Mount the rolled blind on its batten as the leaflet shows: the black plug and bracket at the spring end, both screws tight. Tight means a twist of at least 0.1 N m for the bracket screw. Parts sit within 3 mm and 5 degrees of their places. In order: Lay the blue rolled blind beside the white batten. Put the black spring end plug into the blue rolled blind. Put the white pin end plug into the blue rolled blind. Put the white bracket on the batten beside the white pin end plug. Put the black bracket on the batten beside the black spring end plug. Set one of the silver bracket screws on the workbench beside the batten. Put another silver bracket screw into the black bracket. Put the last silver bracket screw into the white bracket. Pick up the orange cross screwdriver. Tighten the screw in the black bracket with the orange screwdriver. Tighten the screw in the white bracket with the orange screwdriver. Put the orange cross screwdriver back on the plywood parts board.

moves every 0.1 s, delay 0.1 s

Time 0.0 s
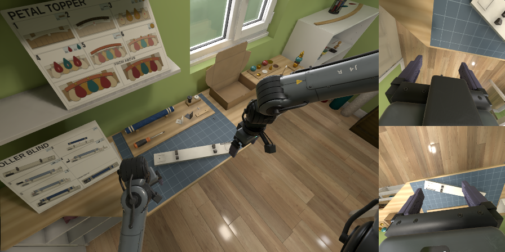C553 R551644330500600500417500444094e605528307 L459671297500600500583500556094e459644212 E466554

hold
R500498500 L500498500
R500492500e500492500 L500492500e500492500
R500485500e500484501 L500485500e500484500
R500479501e500479500 L500479501e500479500
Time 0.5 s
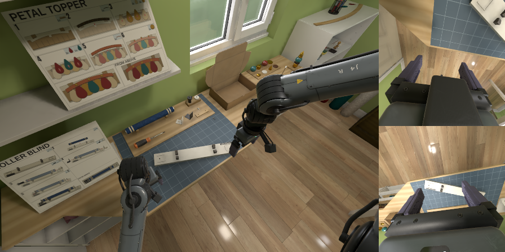C554 R554645332500600500418500443094e608528309 L462671298500600500582500557094e462645213 E466554

R500475500e501478498 L500475500e500479501
R500475500e502478498 L500475500e499479501
R500479500e500479500 L500479500e500480500
R500480500e500480500 L500480500e500480500
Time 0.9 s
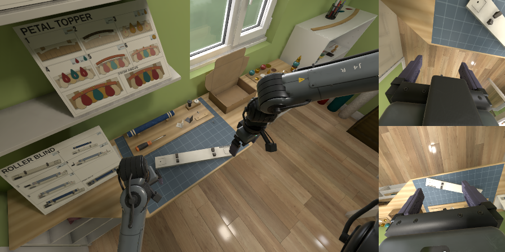C554 R553643331500600500417500444094e608529308 L461669298500600500583500556094e461645213 E466554

R500480500e500480500 L500480500e500480500
R500481500e500481501 L500481500e500480499
R500481499e500480501 L500481500e500480499
R500480500e500479500 L500480500e500480500
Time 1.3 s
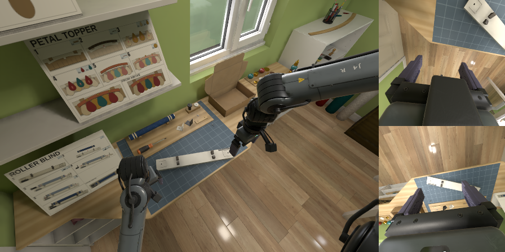C554 R552645332500600500418500443094e606531309 L460671298500600500582500557094e461647213 E466554

R500481500e499480500 L500481500e500480500
R500485500e498482502 L500485500e500481498
R500492500e498489503 L500492499e501487498
hold
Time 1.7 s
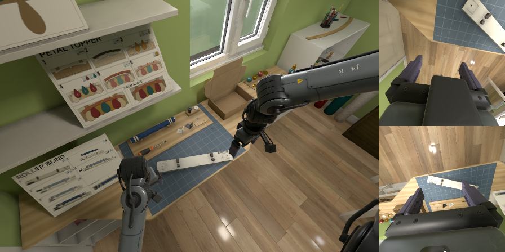C554 R552643330500600500417500444094e606527307 L460669298500600500583500556094e460644213 E466554

L500500500
hold
hold
R500500499500500501500 L500500499501500500500
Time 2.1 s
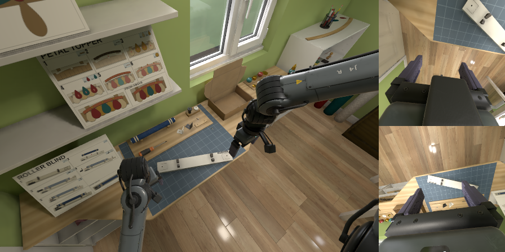C554 R552644331500600500417500444094e606528307 L460671298500600500583500556094e460644212 E466554

R499504495502499505500 L500503495505500501500
R497508491504498510500 L500506489510501501500
R496512487506497515500e544527482 L501508484513501502500
R494513485507497518500e543525477 L501509482516501502500
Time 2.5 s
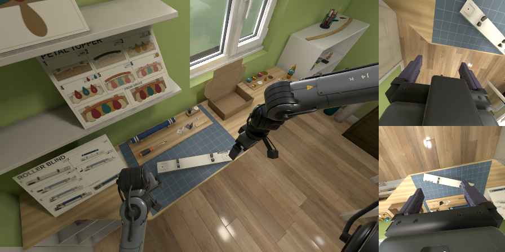C554 R551646328489599504419493442094e613532305 L460672295499599511584495555094e460647206 E466554

R492513484507497519500e534514476 L501509481517501502500
R492513484507496520500e524505477 L500509481518501503500
R493513484508496520500e518502480 L500509481519501503500
R494513483508497520500e513503486 L501509479519501502500
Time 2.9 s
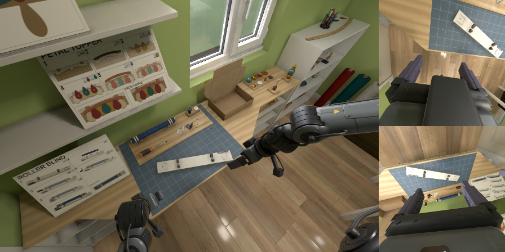C554 R548653321460591513427477436094e628539295 L460677287495593537585484551094e459652184 E466554

R495512482508497520500 L501508478520501503500
R494515479509496524500 L500510473522501503500e501488428
R493518474510495528500 L500513467525501503500e499479421
R494523467511495529500 L502514461524501503500
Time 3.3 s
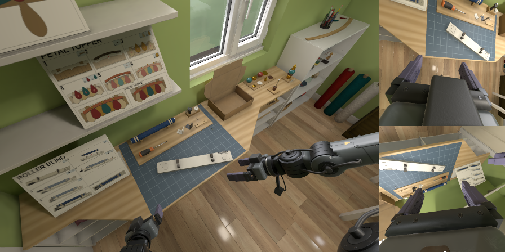C554 R544660310427565521444461427094e635550292 L460681273493573568586471541094e461648146 E466554

R495529460511495527500 L503516455521501503500
R495535453508496520500 L502519451514501502500
R496540450502499507500 L502522447
R497543452496501493500 L502524447496500499500
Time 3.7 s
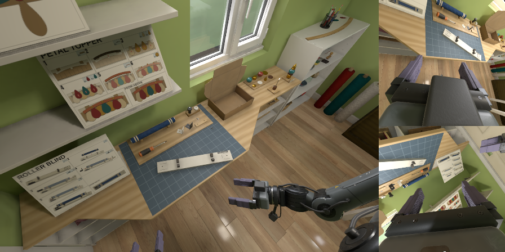C554 R542674291411540523459455420094e638580290 L461689252492557582588465533094e457633121 E466554

R499545453491503479500 L503526446486500497500
R500543456487504470500 L503527446477499496500
R503540460485504465500 L502527445469499495500
R505533467486504466500 L503524450468499495500
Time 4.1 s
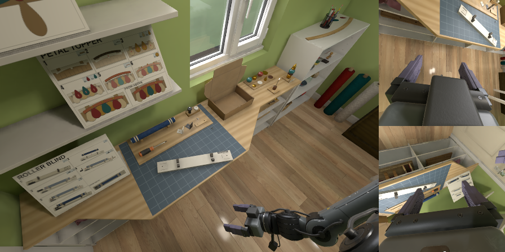C554 R541691273431570518442461429094e637589287 L463700230495577564586471542094e454625113 E466554

R504524473488504471500 L501519458472499496500
R505519477489503475500 L502515465475499496500
R505518480490503477500e478528510 L502513469477499497500
R504515484493503480500e472528515 L501511474481499498500
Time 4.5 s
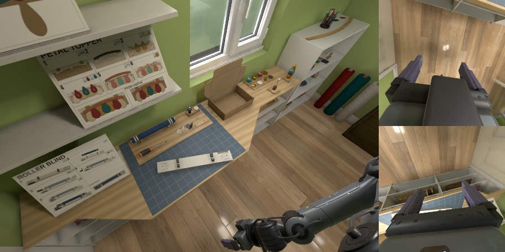C554 R543703260471596504423479439094e630603288 L464708211500597525584486553094e452625112 E466554

R503512487494502483500e469529514 L501509478485500498500
R504512487494502485500e464532512 L502508481486500497500
R504511488494503485500e459535510 L502507481486499498500e547514513
R505510490494502486500e459533505 L502507482487499498500e539511514
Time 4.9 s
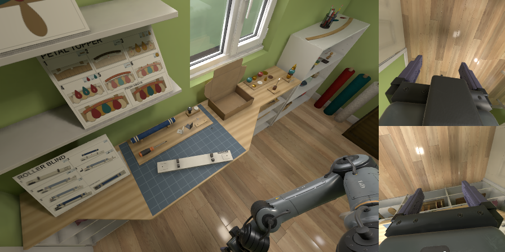C554 R544708254491600497419491442094e620613292 L464712202503600506583494555094e464628114 E466554

R503509491495502487500e461527504 L499505485489500499500
R504506495497502491500e473516503 L501503491494500499500
L501501497498500499500
hold
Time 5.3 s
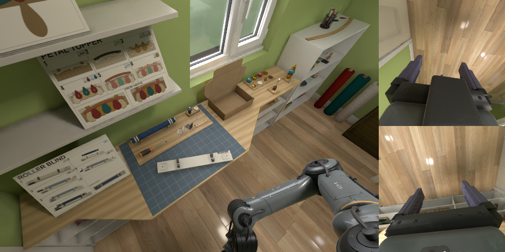C554 R545711251505600491417499444094e605625294 L464713197505600493583500556094e478631119 E466554

R501500501
hold
B503499499
B508496496
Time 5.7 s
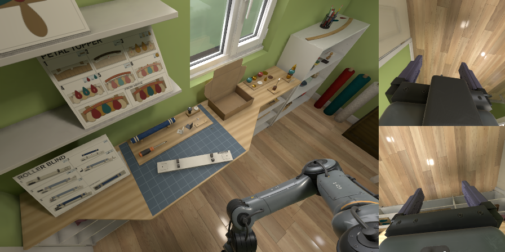C554 R545711251506599491417500444094e605625295 L464714197505600493583500556094e479631120 E466554

B515492493
B521489491
B527486489
B533483486
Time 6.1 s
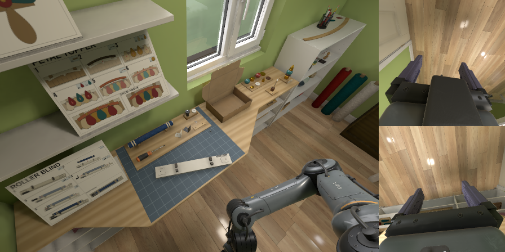C554 R545715251506599491416500445094e605628294 L464717198505600493584500555094e478635120 E466554

B538480483
B543477481
B547475479
B551473478
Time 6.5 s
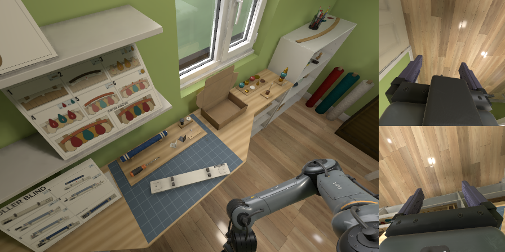C554 R548709251506599491416500446094e608623292 L466711198505600493584500554094e481629118 E466554

B555471476
B557469475
B559468474
B561467473
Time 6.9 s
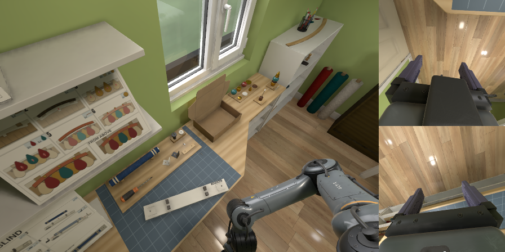C554 R543714258506599491417500444094e602628299 L463717204505600493583500556094e479635122 E466554

B562467473
B562467473
B561467473
B560468473
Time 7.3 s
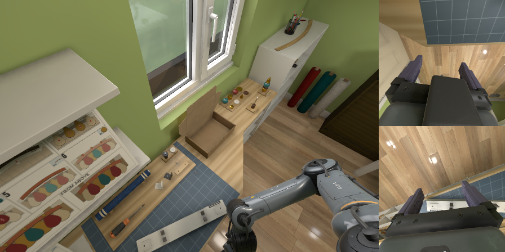C555 R544715255506599491416500446094e604629298 L462718202505600493584500555094e476636124 E466554

B559469474
B556470476
B553471477
B550473478
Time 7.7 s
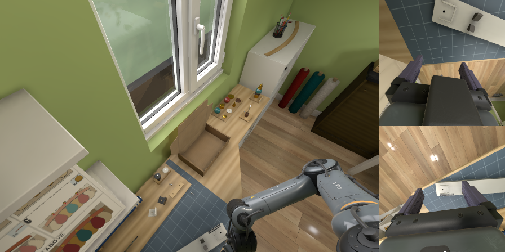C554 R545713254506599491416500445094e604627294 L463716200505600493583500555094e479634119 E466554

B546476480
B541478482
B536481484
B531484486
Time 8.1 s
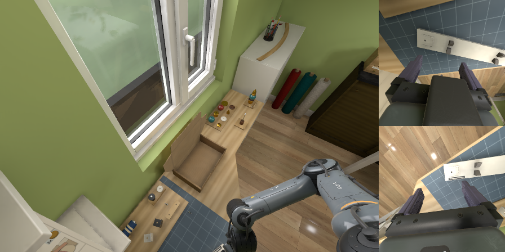C554 R545715251506599491417500444094e604629292 L464718197505600493583500556094e479636116 E466554

B526487489
B520490491
B513493494
B506496497
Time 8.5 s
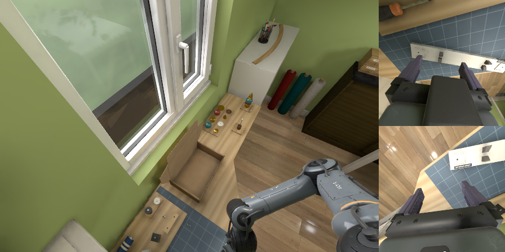C554 R550717252506599491417500444094e609631295 L469720197505600493583500556094e485638118 E466554

hold
hold
hold
hold
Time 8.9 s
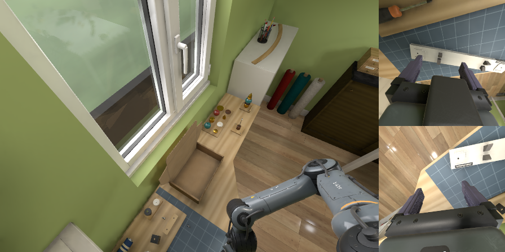C554 R545713248506599491417500444094e604626292 L465715193505600493583500557094e480633116 E466554

hold
E508504
E532514
E564527
E592539
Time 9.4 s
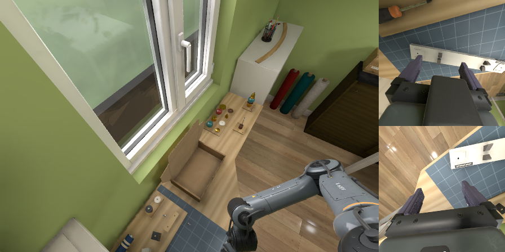C555 R546712247506599491416500445094e605626290 L464715194505600493584500555094e478633116 E470556

E605545
E598542
E572531
hold
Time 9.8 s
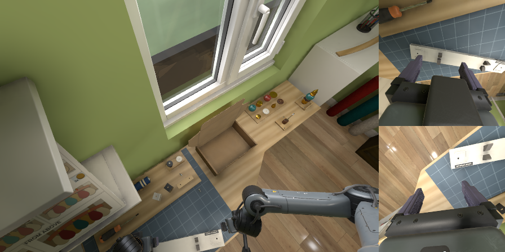C564 R551709233502599490402500482094e623622250 L455711216502600492598500518094e438629139 E495566

hold
hold
hold
hold
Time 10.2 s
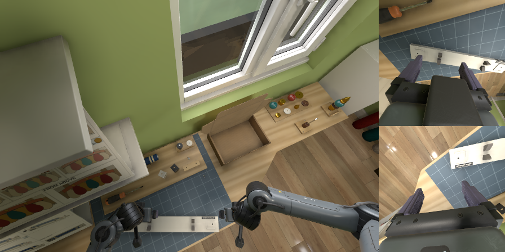C569 R546708222500599490400500500094e619622225 L449710222500600491600500500094e418628149 E500569

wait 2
L500501503503502496464
L499502506507504490500
L498503511513506484500e509491487
L499503514517508478500e494491492
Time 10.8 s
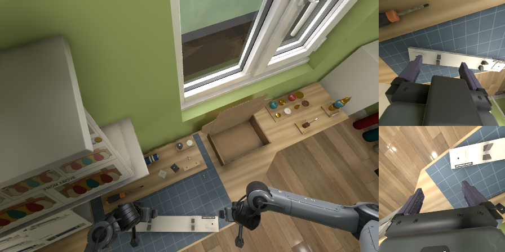C569 R546708222500599490400500500094e619622225 L448711223507600496600493497094e420627147 E500569

L498502517520510474500
L499501518523511470500
L498500518524512469500
L496499518524512470500
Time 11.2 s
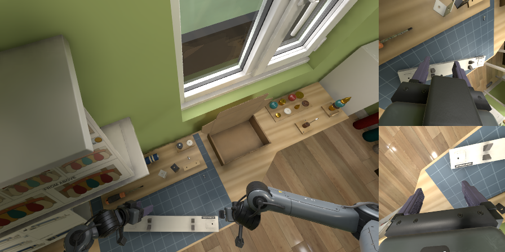C569 R546708222500599490400500500094e619621225 L448712230545587521588460476058e415624146 E500569

L495499519524514471500
L492499520525516475500
L485503526525519487500
L481509529524520501500
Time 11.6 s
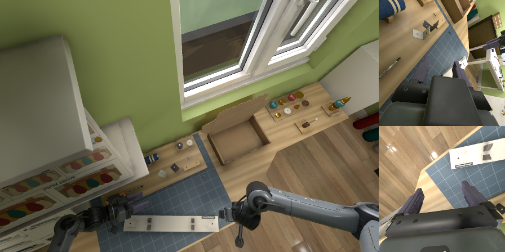C569 R546708222500599490400500500094e619621225 L446712238581549532557444440058e401630161 E500569

L480513527517517518500e472495529
L481515521510511532500
L482514516505506538500
L483512516503503540500
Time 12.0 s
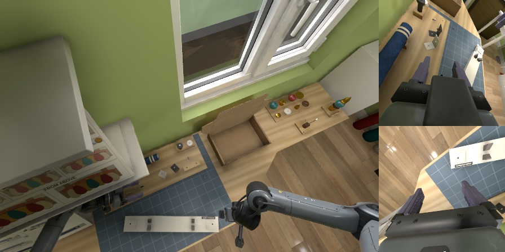C569 R546708222500599490400500500094e619622225 L437718250572565524548479415058e389629173 E500569

L482510517503502540500
L481509517503501540500
L480507518503500538500
L479505520502500535500
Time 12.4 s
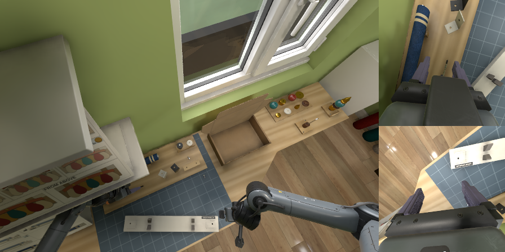C569 R546708222500599490400500500094e619622225 L429722257531592526548509413058e390629171 E500569

L477503523501500528500
L478502526501500520500
L482501523501500511500
L488500516
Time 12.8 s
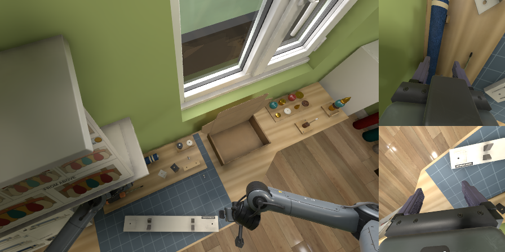C569 R546708222500599490400500500094e619622225 L420724267491596528539529413058e390632179 E500569

L495500507
L499500503
hold
hold
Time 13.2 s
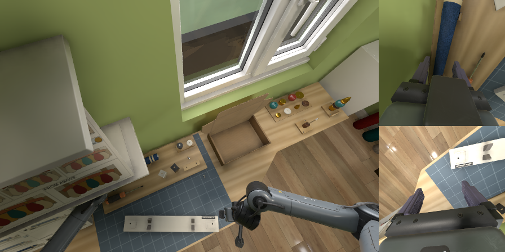C569 R546708222500599490400500500094e619622225 L417724272488595528538531413058e390633182 E500569

L498508502
L497517504
L497523507
L497526508500501500500
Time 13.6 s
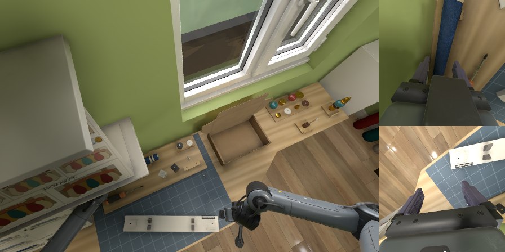C569 R546708222500599490400500500094e619622225 L416728273488595528538531413058e391634184 E500569

L497523507
L497517505
L499509502
hold
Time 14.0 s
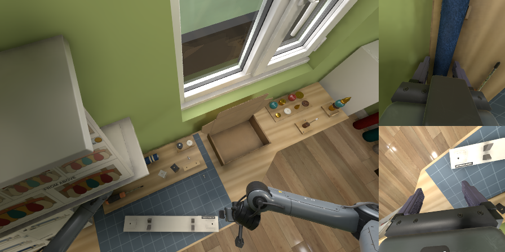C569 R546708222500599490400500500094e619622225 L415738276488595528537531413058e394637189 E500569

hold
L499500499500500500470
hold
L500500500
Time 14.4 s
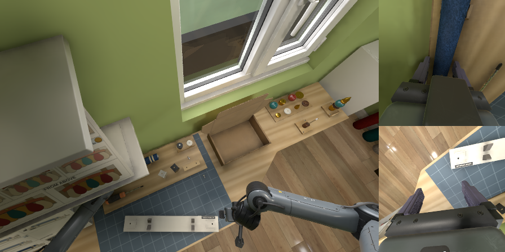C569 R546708222500599490400500500094e619622225 L414738276488595529537531413058e394637189 E500569

hold
hold
hold
hold
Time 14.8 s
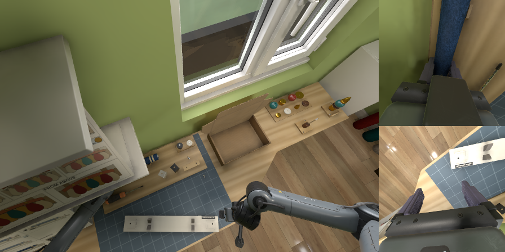C569 R546708222500599490400500500094e619621225 L415738276488595529537531413037e394637190 E500569

hold
hold
hold
hold
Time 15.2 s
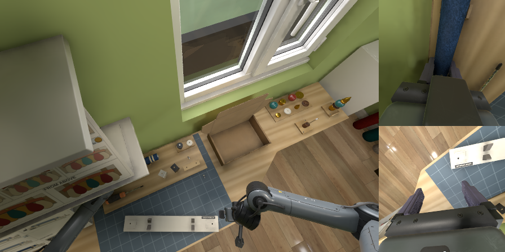C569 R546708222500599490400500500094e619621225 L415738276488595529537531413037e394637190 E500569

hold
R495501507502499502460 L500493500
R488502515504497504460 L501485498501500500500
R480503525506495506460 L504477490506500496500
R472504535509493509500 L509473479511500491500e484478462
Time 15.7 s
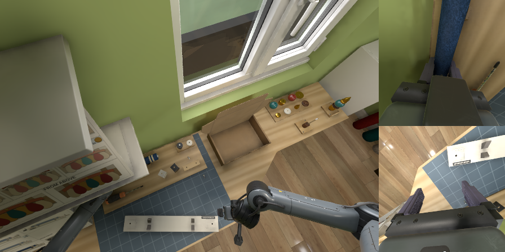C569 R542708226496600494400496497094e619622226 L415734275489595530538532413037e391634185 E500569

R466506542511492511460 L516475467515501488500e484472454
R463506547512491512473 L524479460516503487500
R460505549514491511500e491504512 L531484457509504492500
R461505550515492509500e487505514 L536490458501504498500
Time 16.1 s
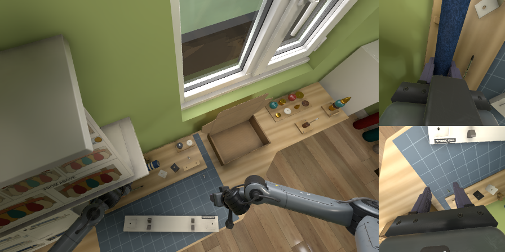C569 R527711245480598508403482483049e616623230 L423723260506587549542542420037e386622167 E500569

R463504552516493507500e483508515 L542494461494505503500
R463504551517494506500e479510516 L544497461491507506500
R462505551518496503500e474511518 L545497461491508507500
R463505551519497501500e468511521 L545497461492510507500
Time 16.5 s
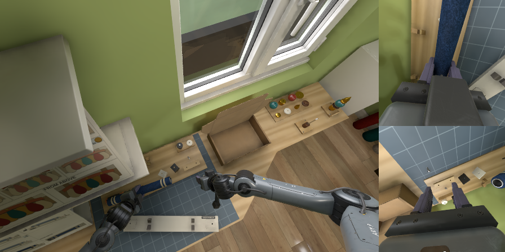C569 R513713265470592526407479469049e609626235 L439721244505591542534538414037e390622161 E500569

R463504551520498499500e463510524 L544497463494512507500
R465503550520499498500e459509524 L543496465497513507500
R469503545519499498500e459506522 L539496467498512506500
R474502537516499498500 L533497473498511506500
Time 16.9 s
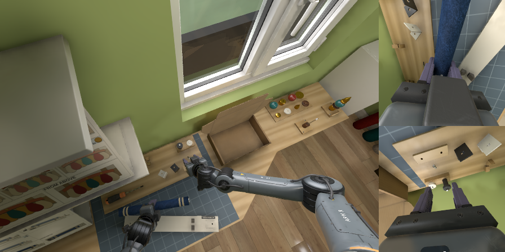C569 R495715290470580553408491461049e589631247 L461719225502595533512532406037e404628156 E500569

R480501527512500498500 L523498481499508504500
R487501517508500499500 L515499488499505502500
R493501508
R499500503501500500500 L503500499
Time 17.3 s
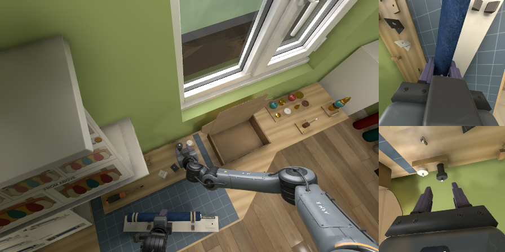C569 R488716300472571564408499460049e580632250 L470719218500595531500531405037e410630155 E500569

hold
hold
hold
hold
R498503502 L502504495
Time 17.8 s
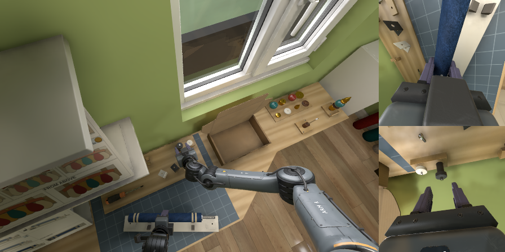C569 R487716301472571565408500460049e579632250 L471719218500595531500531405037e410630155 E500569

R497507504 L504509489
R496511506 L507515483501501500500
R496513508 L509519479
R496512508 L508519482
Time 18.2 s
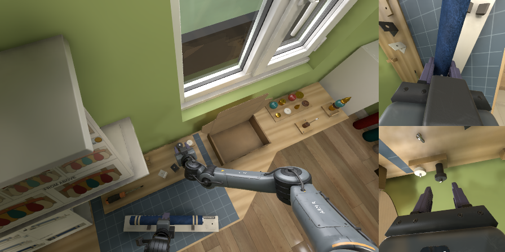C569 R486720303472571565408500460049e575634250 L473724212500595531499531405037e413630154 E500569

R496511507 L506517487
R497510507501500500500 L503516494
R497510507 L501515498
R498509505e491500502 L500513499
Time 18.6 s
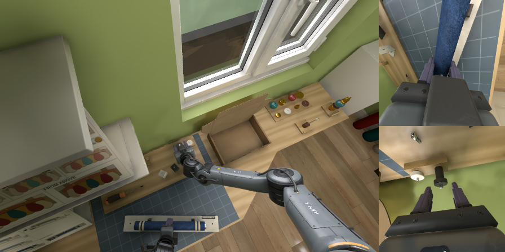C569 R484725306472570565408500460049e570635249 L475732208500595532499532405037e415632154 E500569

R497506504 L500510499
R499503503 L500506500
hold
hold
